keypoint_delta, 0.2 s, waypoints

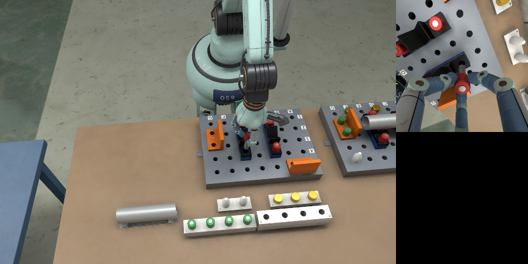R 132 802 564, -1 100 -1, -81 -1 -58, 19, tips 0 -17 146, 15 9 145, -15 8 145. Base. Camera 961, -2 81 59, 100 3 0

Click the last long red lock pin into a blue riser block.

R501507499487500492511500509t500515493i482489489m518490489 B500500500
